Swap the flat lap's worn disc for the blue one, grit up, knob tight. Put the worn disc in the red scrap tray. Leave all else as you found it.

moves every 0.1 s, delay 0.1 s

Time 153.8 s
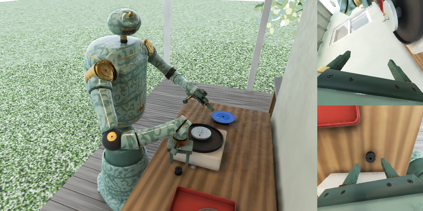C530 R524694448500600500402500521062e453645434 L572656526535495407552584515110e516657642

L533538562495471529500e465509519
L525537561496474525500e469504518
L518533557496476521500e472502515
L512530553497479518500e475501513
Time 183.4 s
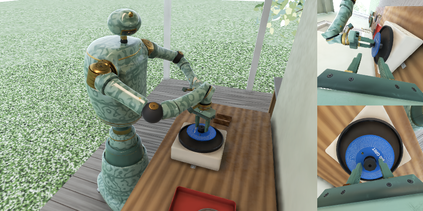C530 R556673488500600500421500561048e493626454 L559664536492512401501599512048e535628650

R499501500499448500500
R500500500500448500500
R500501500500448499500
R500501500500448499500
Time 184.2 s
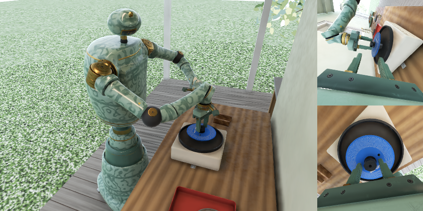C530 R556673488500600500439500421048e492633458 L559664536492512401501599512048e535628650

R499501500499449499500
R500501500499448499500e500508507
R500501500500448500500
R499501500500448500500
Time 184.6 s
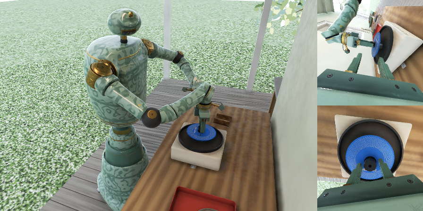C530 R556673488500600500513500401048e492636460 L559664536492512401501599512048e535628650

R500500500500448499500
R500500500499451499500e499508508
R499501500499469500500
R500501500500489500500
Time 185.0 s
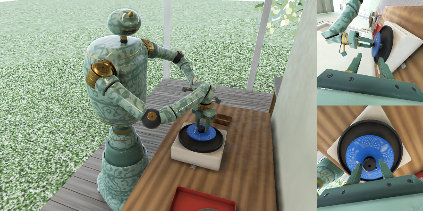C530 R556673488500600500575500434048e492639463 L559664536492512401501599512048e535628650

hold
R499501500500501500460
R499501500500501500460
R500501500500500500460
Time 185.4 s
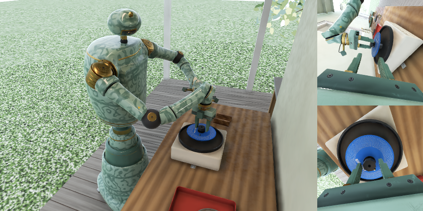C530 R556673489499600500578501437033e492639463 L559664536492512401501599512048e535628650

R501501499500500500490
R501501499500504499490
R500501499500522500490
R500501499500542500500
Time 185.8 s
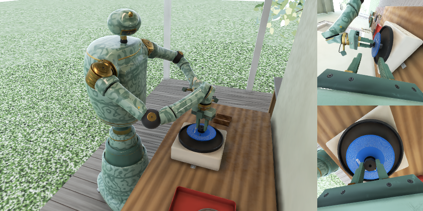C530 R556673489500600500574501432032e492638462 L559664536492512401501599512048e535628650

R500501499500550500500
R500501499500552501500
R500501499500553501500e501493495
R500501500501554501500
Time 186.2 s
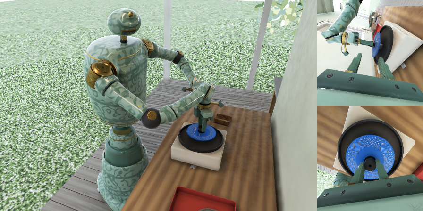C530 R556673488500600500510500400032e492635459 L559664536492512401501599512048e535628650

R500501500501554501500
R500501500501554501500
R500501500501552501500
R500501500502553501500e501494496
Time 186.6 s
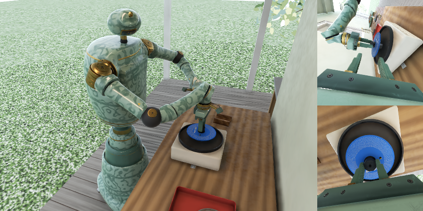C530 R556673488501600499436500424032e492632457 L559664536492512401501599512048e535628650

R500501500502553501500
R500501500502553501500
R500501500501552500500
R500501500501552500500
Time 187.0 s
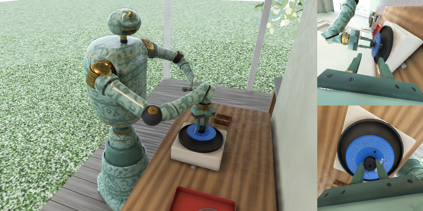C530 R556673488500600499400500491032e493628455 L559664536492512401501599512048e535628650

R500502500501553500500
R500502500501552500500
R500502500501553500500e501494497
R500502500501553500500
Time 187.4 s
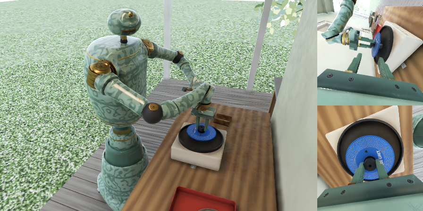C530 R556673488500600499423501564032e494625453 L559664536492512401501599512048e535628650

R500502500501553500500
R500502500501552500500
R500502501501552500500
R500502501501552500500
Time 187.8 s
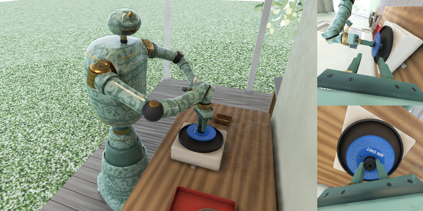C530 R556673488500600499492501600032e494621452 L559664536492512401501599512048e535628650

R500502501501552500500
R500502501501552500500e500495498
R500502500501552500500
R500502501501553500500
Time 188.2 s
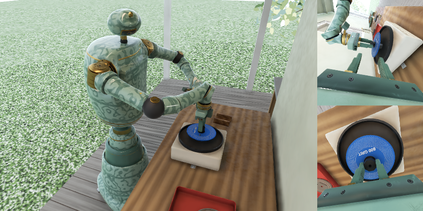C530 R556673488500600499564501577032e495617451 L559664536492512401501599512048e536628650

R500502501501553500500
R499502501501548500500
R499502501501530500500
R499502501501511500500
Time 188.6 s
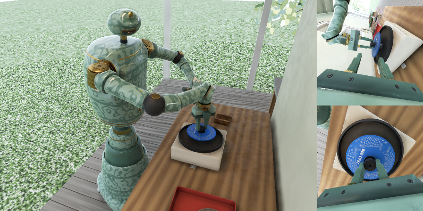C530 R556673488499600499599501515032e495613451 L559664536492512401501599512048e535628650

hold
hold
R499502501501499499516
hold
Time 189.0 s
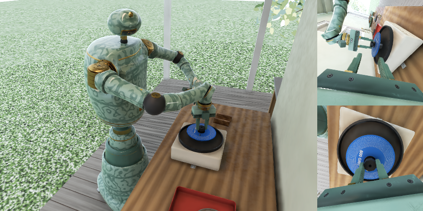C530 R556673488499600499600501510032e495613451 L559664536492512401501599512048e536628650

hold
R500501500
R500501500501496500500
R500501500500478500500
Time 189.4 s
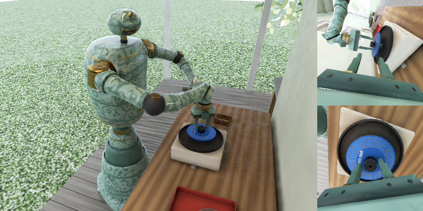C530 R556673488500600500599500511048e495614451 L559664536492512401501599512048e536628650

R500500500500459500500
R500500500500450500500
R500501500500448499500
R499501500500447499500
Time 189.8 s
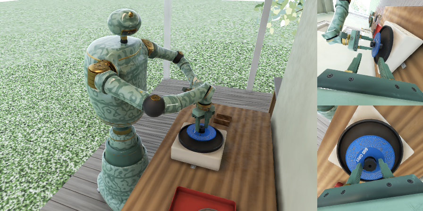C530 R556673488500600500576500565048e495617451 L559664536492512401501599512048e536628650

R499500500500447499500e498512503
R500501500500448500500
R500501500499448500500
R500501500499448499500
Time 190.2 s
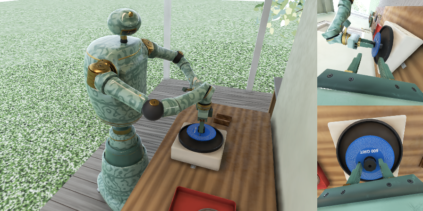C530 R556673488500600500507500600048e494622453 L559664536492512401501599512048e535628650

R500501500500448499500
R500501500500448499500
R499501500500448499500
R499500500499448499500
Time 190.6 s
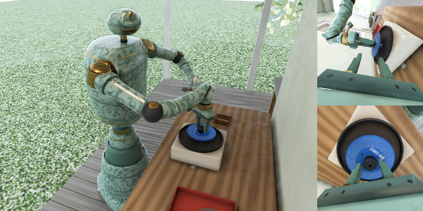C530 R556673488500600500434500575048e493625453 L559664536492512401501599512048e535628650

R500501500499448500500e500510505
R500501500500448500500
R500501500500447499500
R500500500500448499500
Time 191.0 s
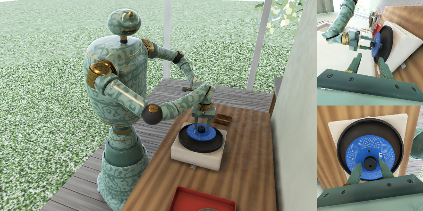C530 R556673488500600500400500507048e493629455 L559665536492512401501599512048e536628650

R499501500499448499500
R499501500499448499500
R500501500500448499500e499509507
R500501500500448500500
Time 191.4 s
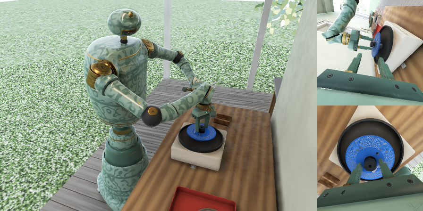C530 R556673488500600500424500435048e492632457 L559664536492512401501599512048e535628650

R499501500499447499500
R499501500499448499500
R500501500500448499500
R500501500500448499500e500509507
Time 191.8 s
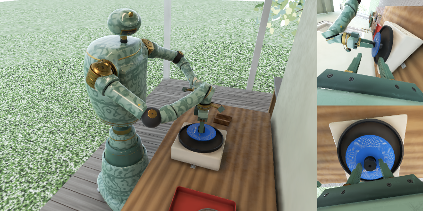C530 R556673488500600500493500400048e492635459 L559664536492512401501599512048e535628650

R500501500499448499500
R500501500499448499500
R499500500500452500500
R499501500500470500500e500505505
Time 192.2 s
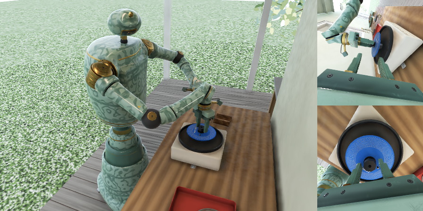C530 R556673488500600500565500424048e492638462 L559664536492512401501599512048e535628650

R500501500500488500500
hold
R500500500500501500460
R499500500500501500460
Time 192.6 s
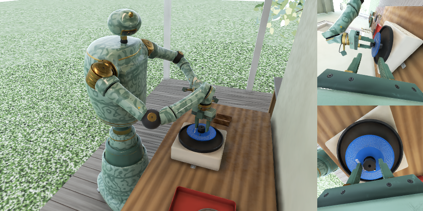C530 R556673488500600500578500438046e492639463 L559664536492512401501599512048e536628650

R500501499499500499467
hold
R500501499500504500500
R500501499500522500500
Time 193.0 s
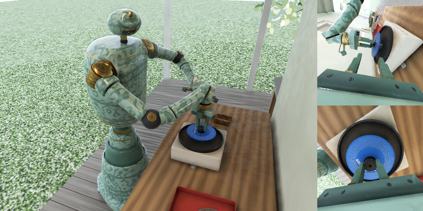C530 R556673489500600500578501437033e492639463 L559664536492512401501599512048e536628650

R500501499500542500500
R500501499500551500500
R500501499500553501500e501493495
R500501499500553501500
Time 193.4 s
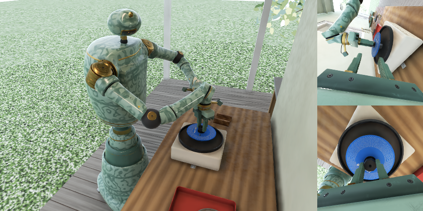C530 R556673489500600500528500404033e492636460 L559664536492512401501599512048e536628650

R500501499501553501500
R500501500501553501500
R500501500501553501500
R500501500501554501500
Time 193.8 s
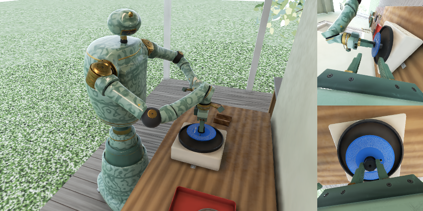C530 R556673488501600499453500412033e492633457 L559664536492512401501599512048e536628650

R500501500502554501500e501494496
R500501500502554500500
R500501500501553500500
R500501500501553500500
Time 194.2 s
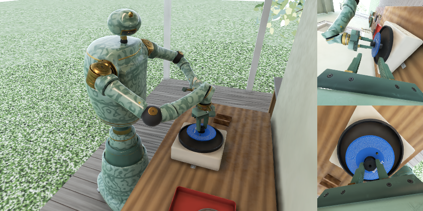C530 R556673488500600499404500472033e493629456 L559664536492512401501599512048e536628650

R500501501501553500500
R500501501501553500500
R500501501501553500500
R500501501501552500500e500495497
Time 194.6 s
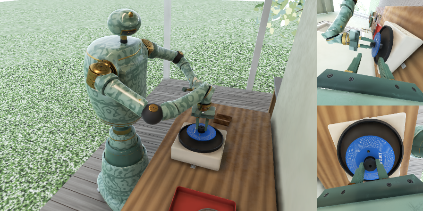C530 R556673488500600499412500548033e493625454 L559664536492512401501599512048e536628650

R500502501501553500500
R500502501501553500500
R500502501501552500500
R500502501501552500500
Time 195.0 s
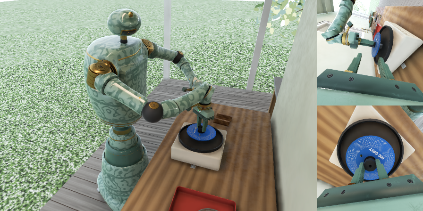C530 R556673488500600499472501596033e494622452 L559664536492512401501599512048e536628650

R500502501501552500500
R500502500501552500500
R500502500501552500500
R500502500501552500500
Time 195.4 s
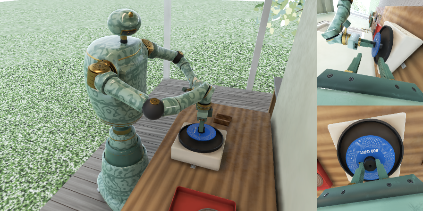C530 R556673488500600499548501588033e495618451 L559664536492512401501599512048e535628650

R500502500501552500500e500495498
R500502500501553500500
R500502500501549500500
R500502500501530500500
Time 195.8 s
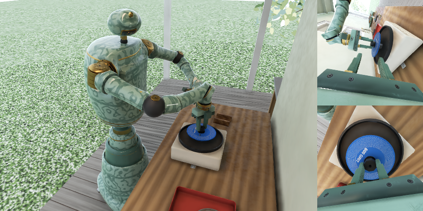C530 R556673488500600499596501528033e495614451 L559664536492512401501599512048e536629650

R499502500501511500500
hold
hold
R499502500501499500516
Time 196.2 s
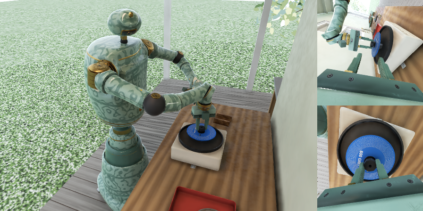C530 R556673488500600499600501510033e495614451 L559664536492512401501599512048e536629650

hold
hold
hold
R500501500500496499500
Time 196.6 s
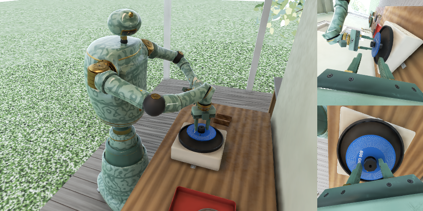C530 R556673488499600500599501511049e495614451 L559664536492512401501599512048e536628650

R500501500500478499500
R500500500500459500500
R500500500500450500500
R500501501500447499500
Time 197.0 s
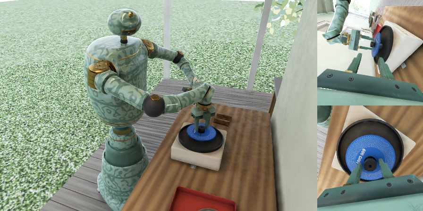C530 R556673488500600500587500549049e495617451 L559664536492512401501599512048e536628650

R499501500500447499500
R499501500500448500500
R500501500500448500500
R500501500500447499500e498511503
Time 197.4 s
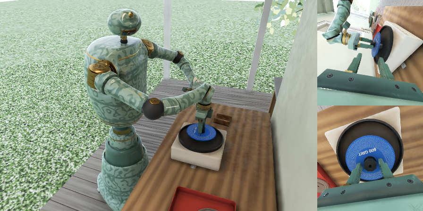C530 R556673488500600500527500596049e494620452 L559664536492512401501599512048e536628650

R500501500499448499500
R500501500499448499500
R500501500500448499500
R500501500500448500500
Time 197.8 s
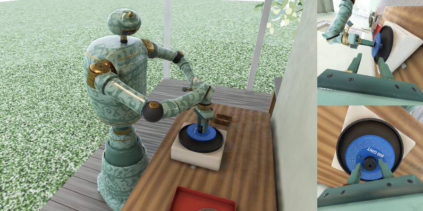C530 R556673488500600500450500587049e493624453 L559664536492512401501599512048e535628650

R500500500499448499500
R499500501499448499500e498510505
R499501500500447499500
R500501500500447500500
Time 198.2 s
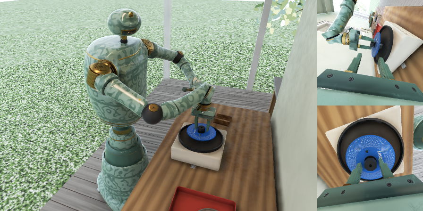C530 R556673488500600500403500526049e493628455 L559664536492512401501599512048e535628650

R500501500499448499500
R500501500499448499500
R499501500500447499500
R499500500500448500500e499509505
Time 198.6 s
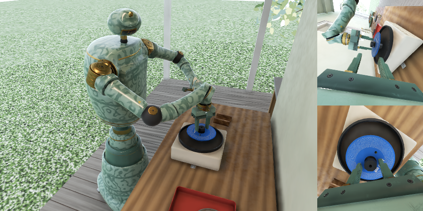C530 R556673488500600500413500450049e492631456 L559664536492512401501599512048e535628650

R500501500499448499500
R500501500499448499500
R500501500500448499500
R499501500500451500500
